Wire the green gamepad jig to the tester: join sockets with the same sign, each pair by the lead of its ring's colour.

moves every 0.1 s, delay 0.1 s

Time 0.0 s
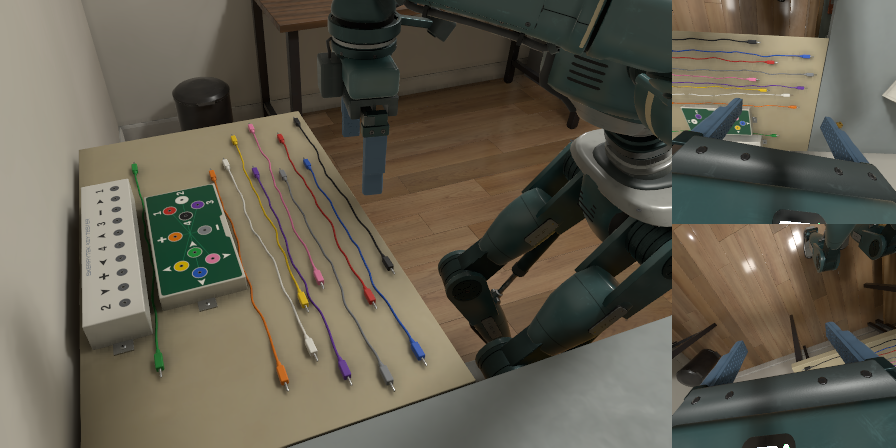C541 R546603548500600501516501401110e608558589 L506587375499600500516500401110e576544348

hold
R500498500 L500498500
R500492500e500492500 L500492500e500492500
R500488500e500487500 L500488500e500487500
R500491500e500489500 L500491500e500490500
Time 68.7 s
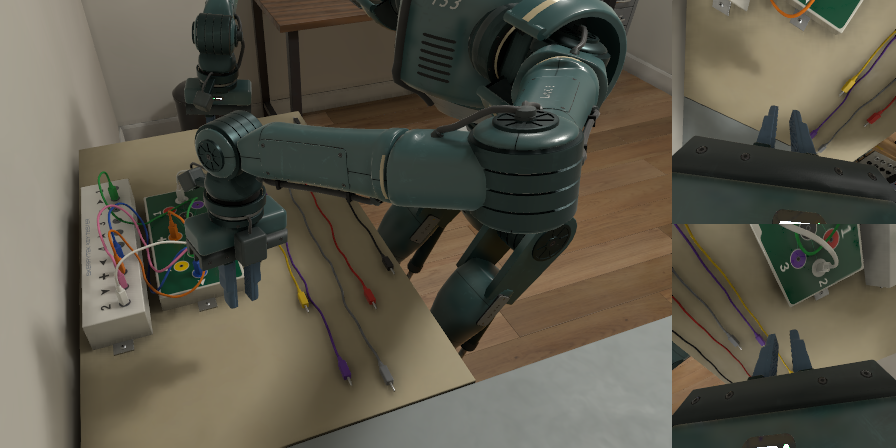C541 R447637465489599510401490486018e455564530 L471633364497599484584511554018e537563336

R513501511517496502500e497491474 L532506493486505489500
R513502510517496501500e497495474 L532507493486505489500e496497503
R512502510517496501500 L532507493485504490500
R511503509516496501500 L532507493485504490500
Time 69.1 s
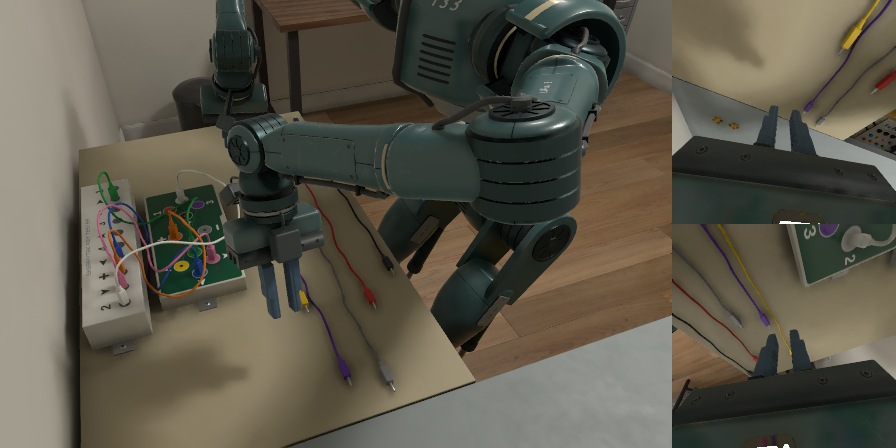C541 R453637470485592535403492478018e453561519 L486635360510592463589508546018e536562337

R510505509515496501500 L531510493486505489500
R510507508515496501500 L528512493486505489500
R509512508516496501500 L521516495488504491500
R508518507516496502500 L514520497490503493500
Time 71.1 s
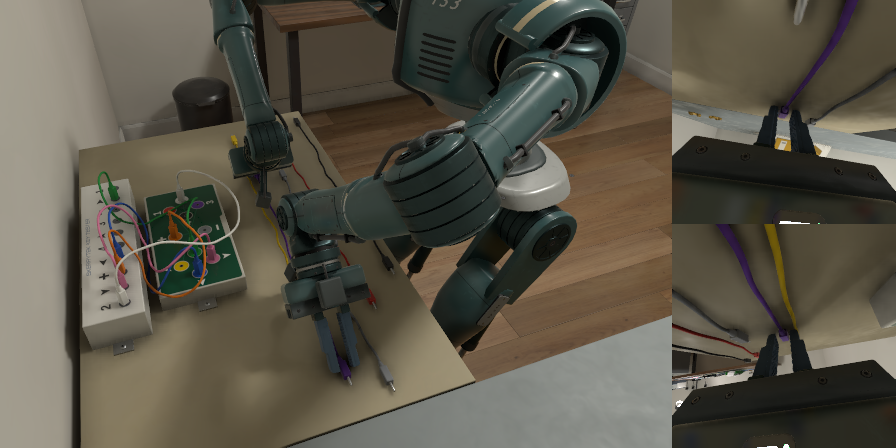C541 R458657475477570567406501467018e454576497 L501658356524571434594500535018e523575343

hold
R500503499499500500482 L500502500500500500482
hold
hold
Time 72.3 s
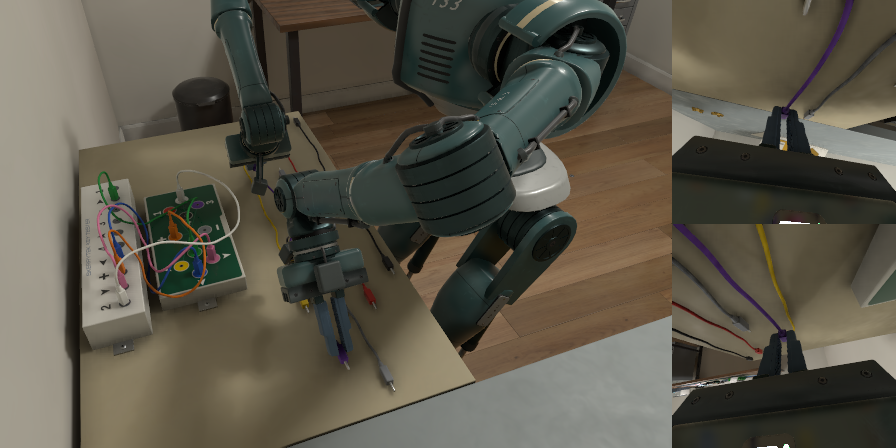C541 R457648471480579558405497470010e453568505 L498649362521579442592505539010e526568341

R480471480484504498500 L475476533513494511500
R478472480483505499500 L474476534514494511500
R478472480483505499500 L473476535513494511500
R478473480483504499500 L473477535513494511500
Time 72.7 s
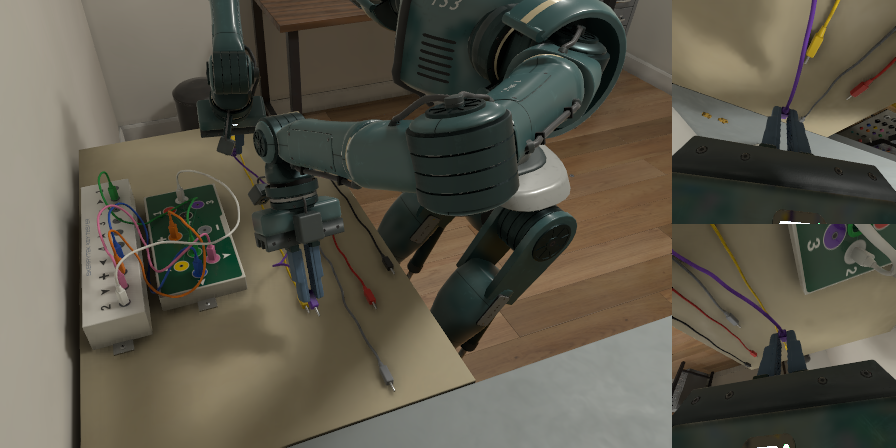C541 R448635463485592537403493478010e453561514 L487638376511591461587510549010e525564343

R478475480483504499500e502491515 L474479534513494511500e495491506
R478478479483505499500 L473481534514494512500
R478481479483505499500 L473484535513494512500
R478484479483504499500 L473487535513494511500
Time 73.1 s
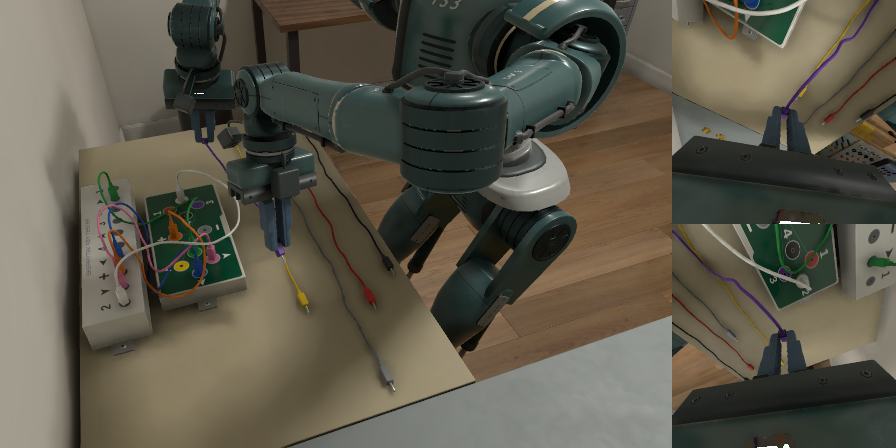C541 R439624453489598513401490487010e454559520 L475629392497598480580514559010e523561345

R478487480483504499500 L473490535513495511500
R478491480483505498500 L473492534514494512500
R478494479483504498500 L473494534514494512500
R478497479483504499500 L473498534513494511500
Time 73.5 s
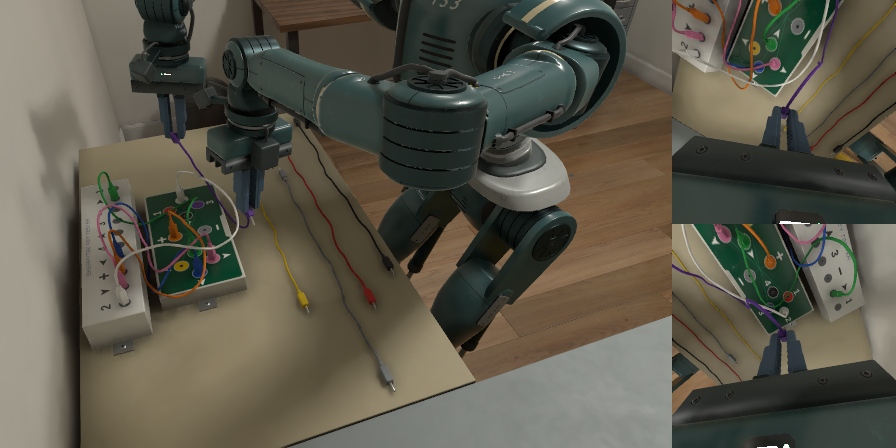C541 R429619444492599488400491496010e454563523 L463624407481598499571514569010e518563348

R478499480483505499500 L473501534513494511500
R478502480482505499500 L473503534513494512500e490510508
R478504480482504499500 L473504534513494512500e489510510
R478505480483504499500 L473505534513494512500
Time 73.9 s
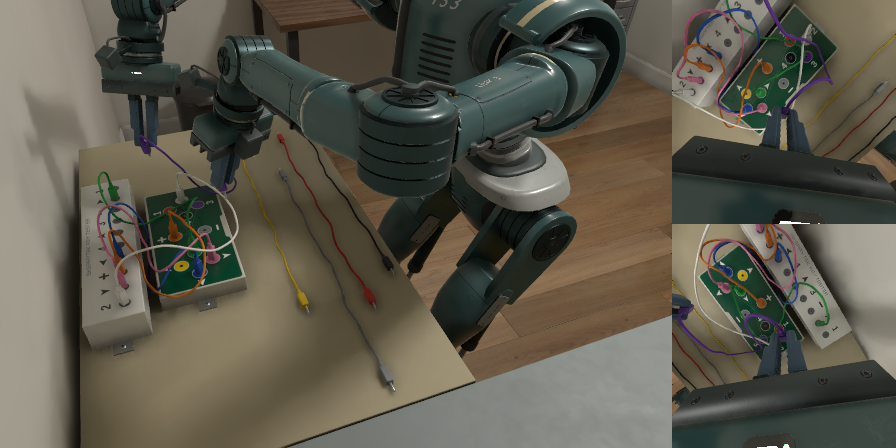C541 R419619435492592463400493505010e453570524 L451624422464592516562511577010e513568353

R479506481484505499500 L473506533513494511500
R480510482484505499500 L474510531513495511500
R482516484484504500500 L477516528513495511500
R487526488487504500500 L484527519510495510500
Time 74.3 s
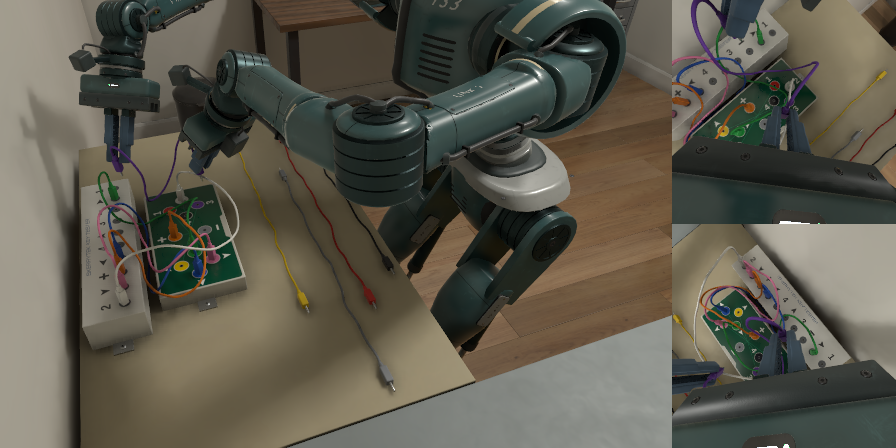C541 R410622427490581442401497512010e453579524 L440628437448580530554504584010e508578358

R492534493490503499500 L491535510507496507500
R497532496493502499500 L497533504505498505500
R499525499495501500500 L500526501503499503500
R501514500 L500515499
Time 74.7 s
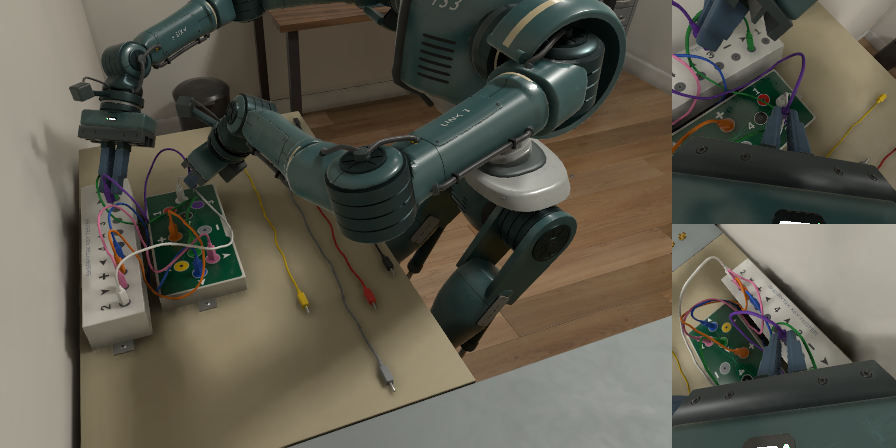C541 R407635424489572431401500516010e454589524 L436641441439571535550500587010e509591359

Re501499502
R500500500 L500501500500500500500
hold
hold
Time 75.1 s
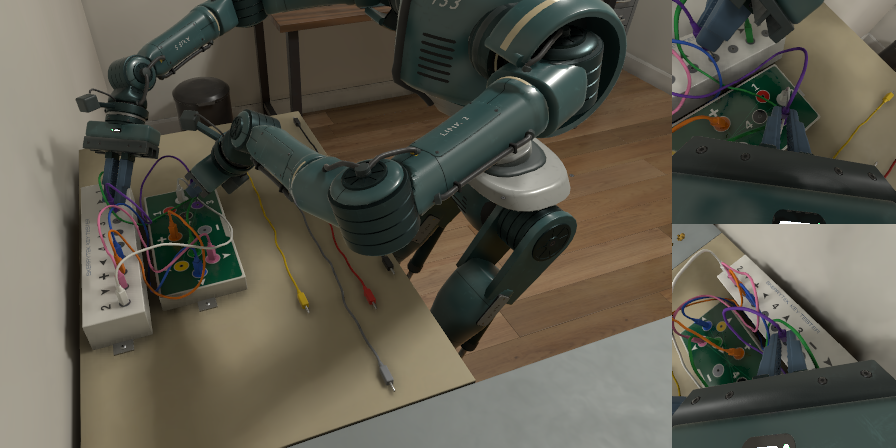C541 R407638424489571430401500516010e454589524 L436644441439571535550500587010e510592359

L499500497
L498500494
L497502494
L498503495e500497499
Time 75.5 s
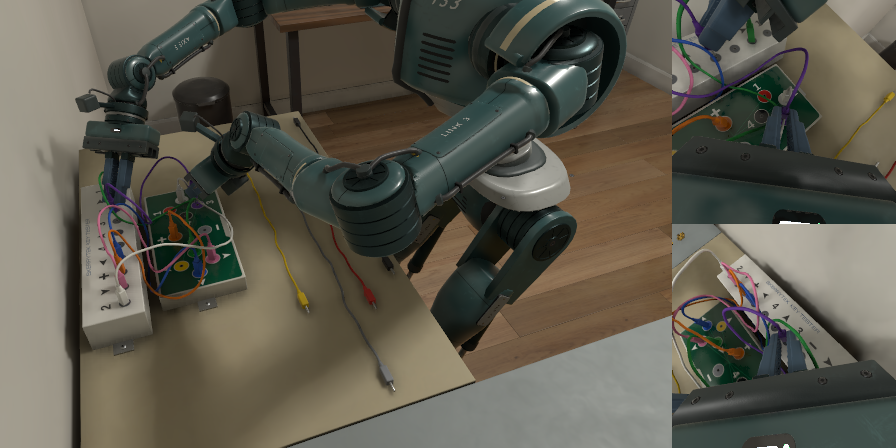C541 R407638424489571430401500516010e454589524 L436644440439571535550500587010e510591358

hold
hold
hold
hold
L502500503
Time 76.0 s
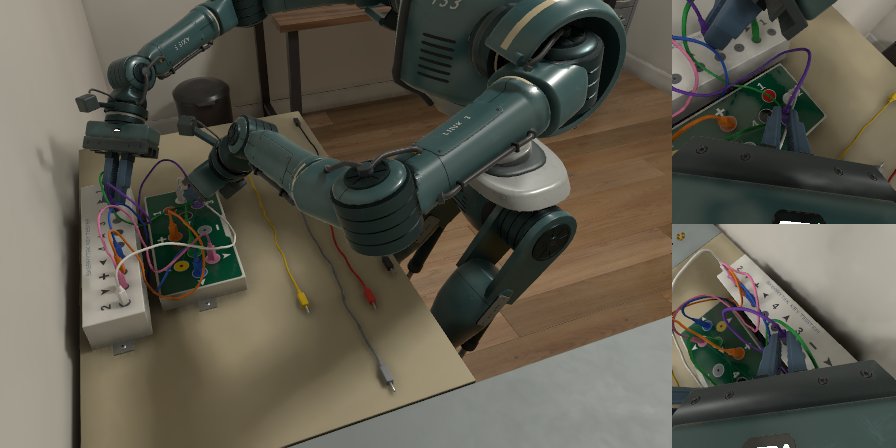C541 R407638424489571430401500516010e454589524 L435644439439571535550500587010e510591358

R500501500 L503500506
L503500506
R499502500 L503501504
R499502500
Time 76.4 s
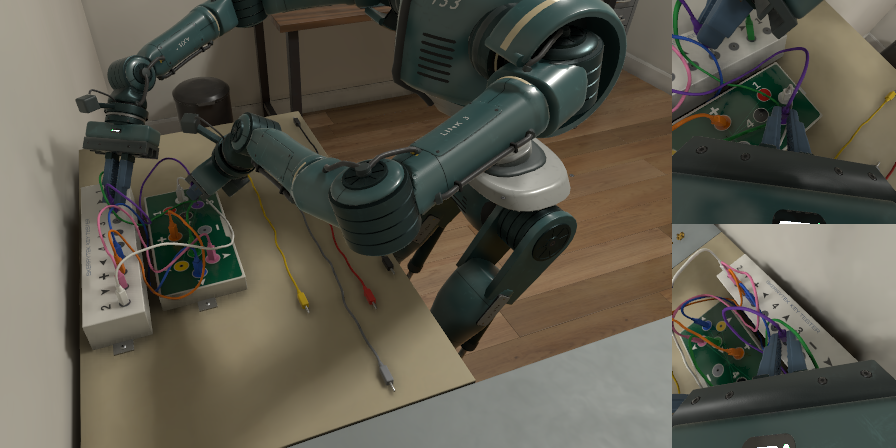C541 R407638424489571430401500516010e454589524 L437645441439571535550500587010e510591359

R500502500 L500500501
R500503500 L500501500
R500504500 L500504500
R500505500 L500506500
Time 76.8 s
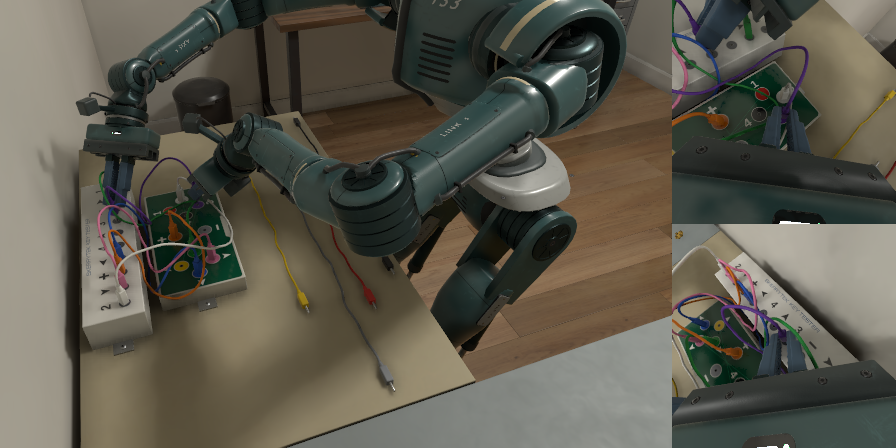C541 R407639424489571430401501516010e454590524 L437645441438571535550500587010e510592359

R500505501 L500506500
R500504501
hold
hold
R500509501 L502508499
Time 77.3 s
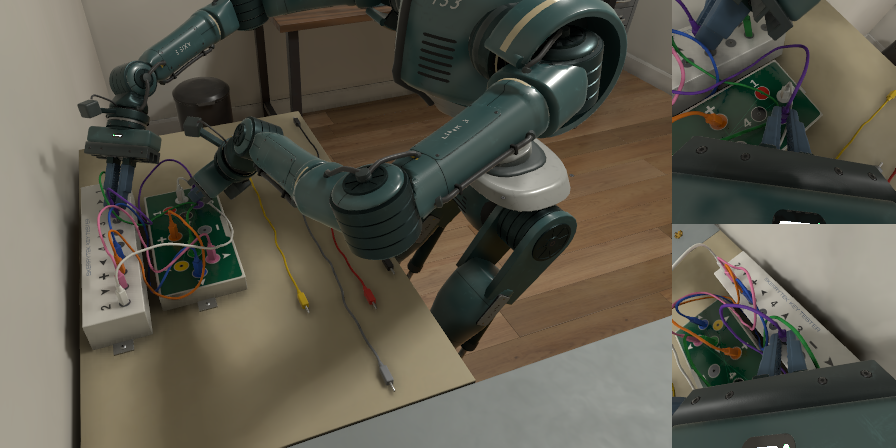C541 R407640424489570430401500516010e454591524 L437646441438570535550500587010e510593359

R500514502502500500500 L502514499499500498500
R501516503503500499500 L503517498
R501520503504500499500 L503519498498500496500
R501521503 L503520498
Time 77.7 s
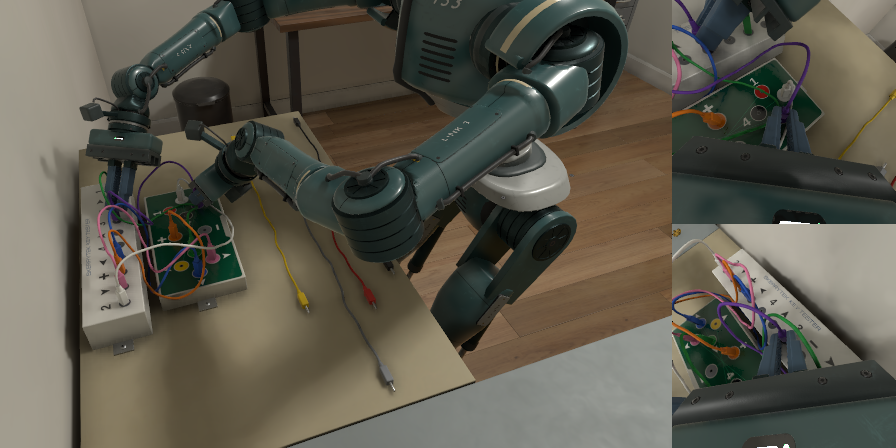C541 R407642423488570430401500516010e455592523 L437648441437569536550500587010e510595360

R501521504504500498500 L504521498
R501522504
R501521504
R501517503 L503516498
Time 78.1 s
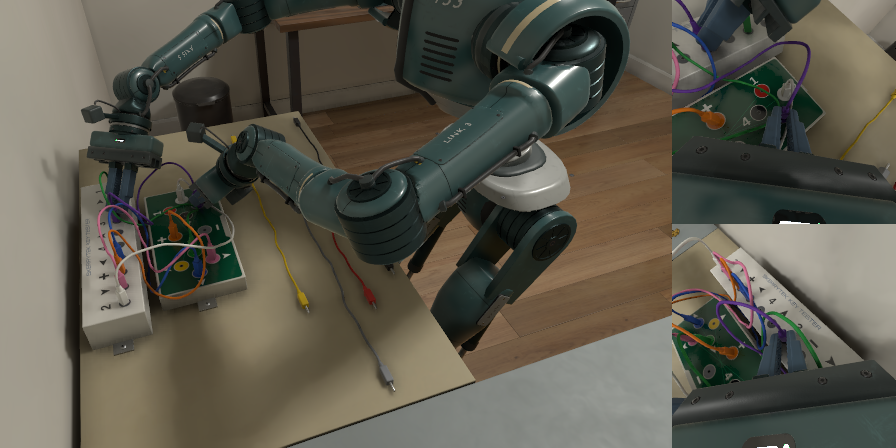C541 R407642423488570429401499517010e455593523 L437649441437569536550501587010e511596360

R501511502504500498500 L502511499498500495500
R500505501502500499500 L501505499499500497500e497494501
R500499500 L500499500
R500498500501500499500 L500498500
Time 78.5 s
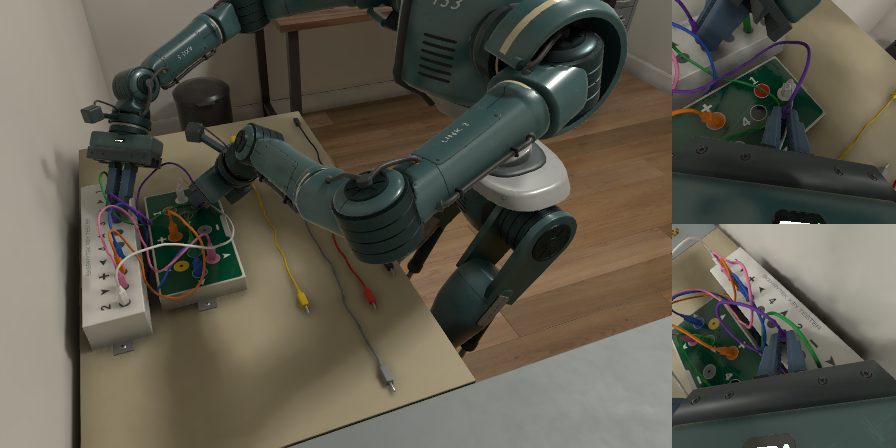C541 R407642423488570430401500517010e455592524 L436649441438570536550500587010e510595360

hold
hold
R500499500500500500510 L501499500500500501510
R500499500500500500508 L501500499501500501508
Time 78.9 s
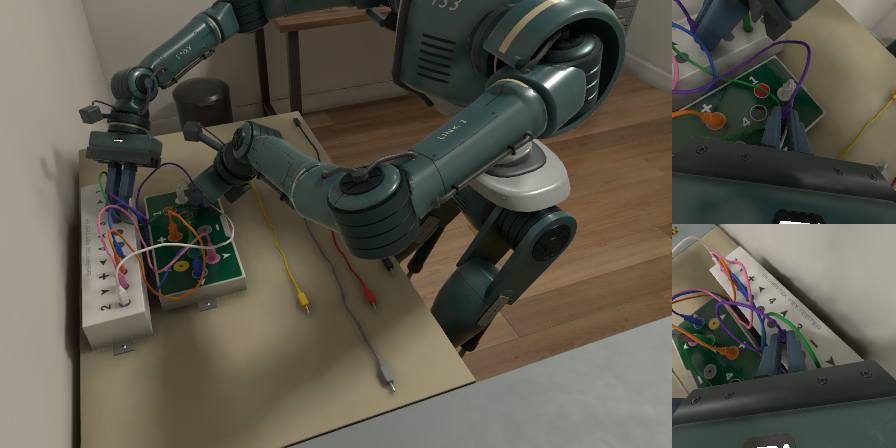C541 R407642423488571431401500517011e455592523 L436649441439571535550500587010e510594360

hold
L500502500
hold
hold
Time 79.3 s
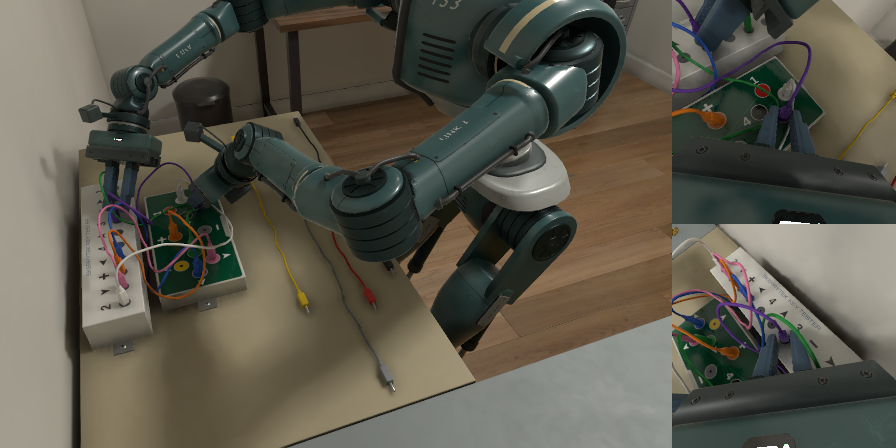C541 R407642423488571431401500517018e455592523 L436648441438570536550500587018e510594359

hold
R500501500
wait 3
R501491506 L506491497
R503482513 L512481493499500499500
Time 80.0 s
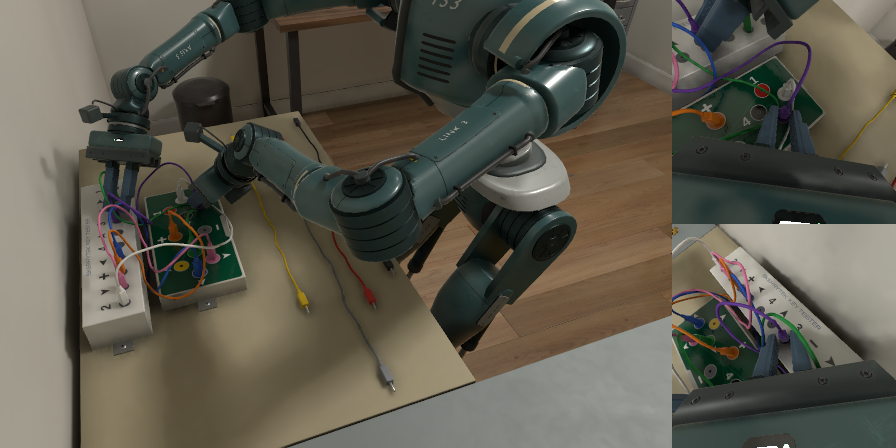C541 R407641424488571431401500517018e455591524 L437647441439570536550500587018e511593358

R508478520504499500500 L517478489496501497500
R514480524509497501500 L521480487493503494500
R519485527513496501500 L525485484490504491500
R522489529516495501500 L527490483488505489500
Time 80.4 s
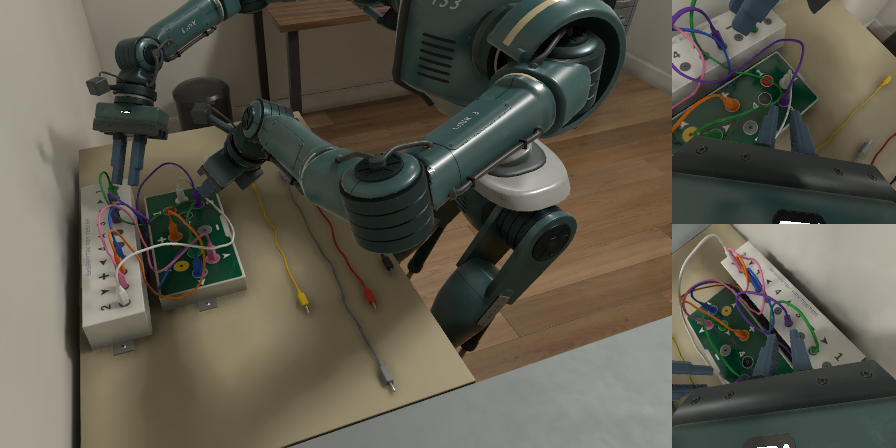C541 R411633433489577437401498514018e455585531 L445639436444577532552503585018e512586354

R523492530517495501500 L527492483487506489500e501470496
R524492530517495501500 L527492482487507488500
R524492530518495501500 L527491482486506488500
R524492531518495501500 L527491482486506488500
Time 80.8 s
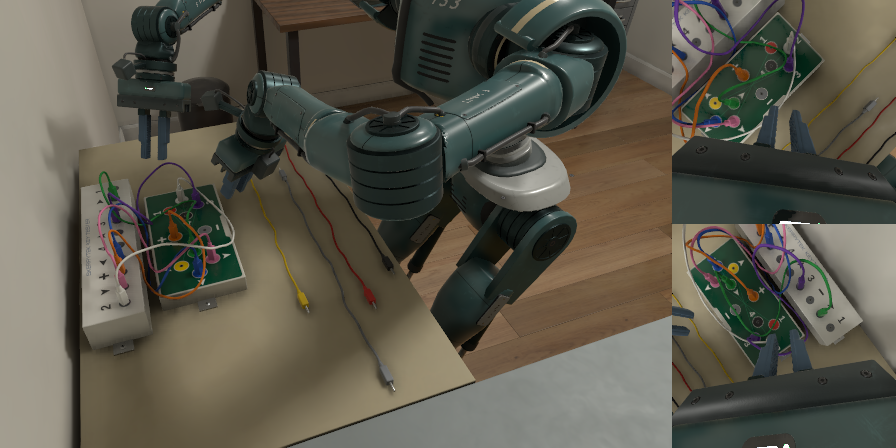C541 R422629447491590458400493506018e456576538 L457635428461590520561509579018e514574352

R524493531518495501500e504479508 L527492482487506488500
R524495531518495501500e504481507 L528494482487506488500
R525496531518495501500 L528496481486506489500
R525498532518496501500 L528497481486506489500
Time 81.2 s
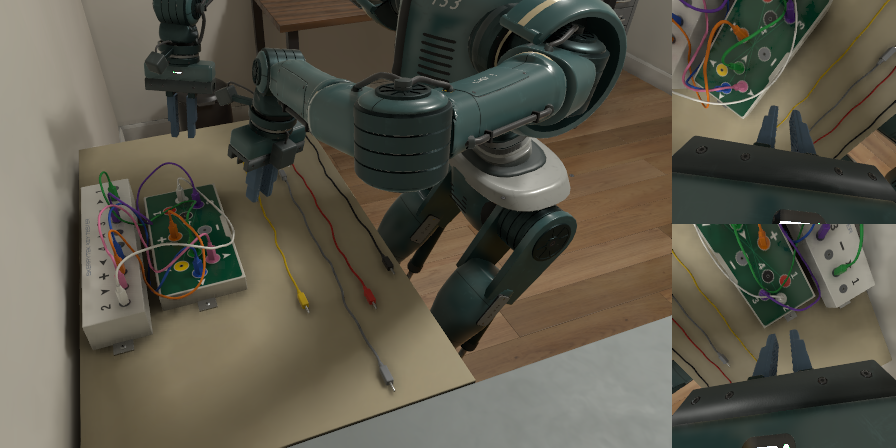C541 R434626462490598486401489495018e458566542 L471632419480598500571514569018e514564352

R525500533518496501500 L528498481487506488500
R525502533518495501500 L529500480487506488500
R525505533517495501500 L529502480487506488500
R526507533517495501500 L529503480486506488500
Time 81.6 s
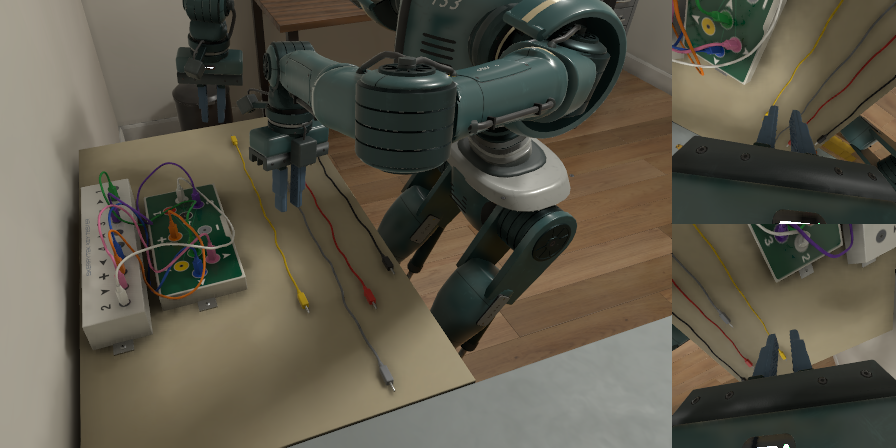C541 R445627477488599511402489486018e460563545 L484632410497598482579514559018e515561353

R526509534518495501500 L529505480486506489500e497493505
R526510534518496501500 L530507479487506489500
R526512534517496501500e499500497 L531508479487506488500
R527514534517495501500e498501496 L530509479486506488500
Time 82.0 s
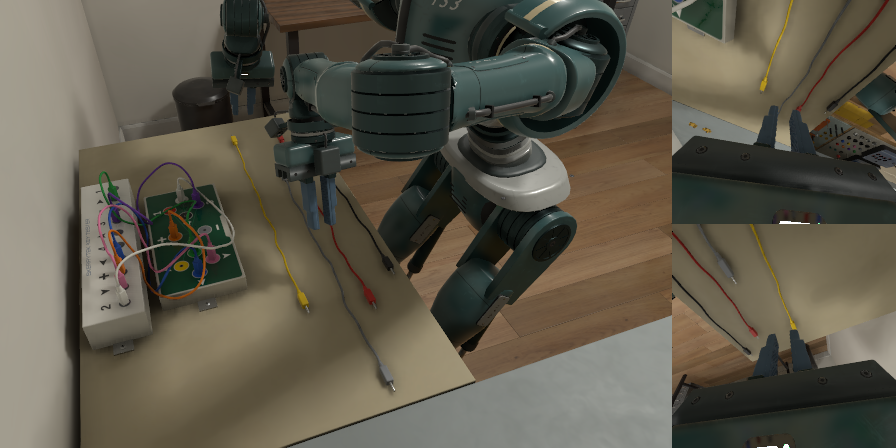C541 R456631492484592536403492477018e460563545 L497635401511592462587510549018e513559354

R527514534518495501500 L528510480487505489500
R526516534518495501500 L527511480487505489500
R521521527517496501500 L523517483487506489500
R514526520515496501500 L518523487488506490500
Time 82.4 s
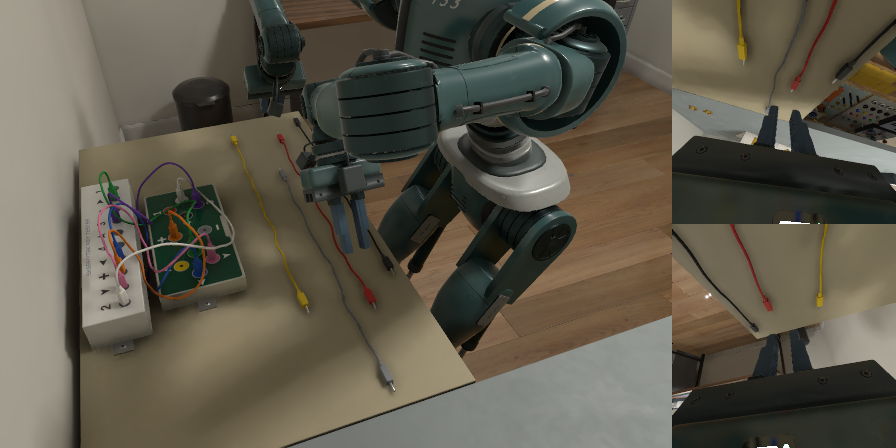C541 R466638505479581555405496469018e459565543 L508639393520581445591505541018e511561356

R507526511512497501500 L510525492491504492500
R503523504508498501500 L503523497493503495500
R500514501504499500500 L501514500
L500504500499500499500
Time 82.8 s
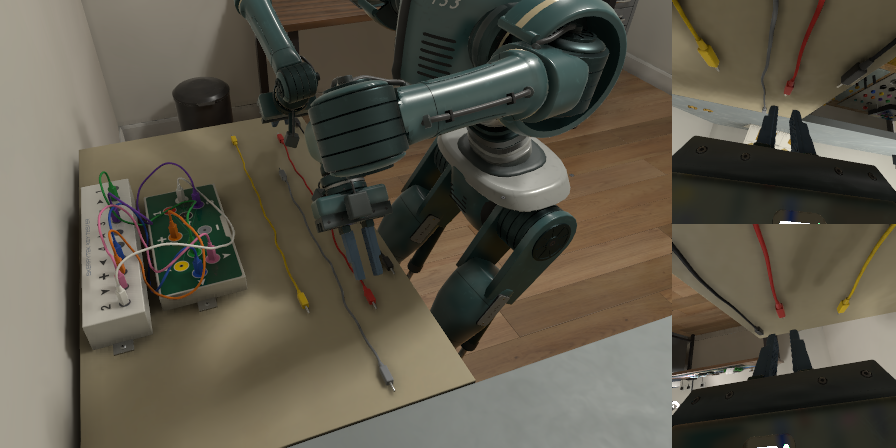C541 R468648509475570567406501465018e455575533 L512650390524571433594501535018e505571363

L500500500
hold
R500501499 L500501500
R500505499 L500505500
R500510499500501500500 L500510500
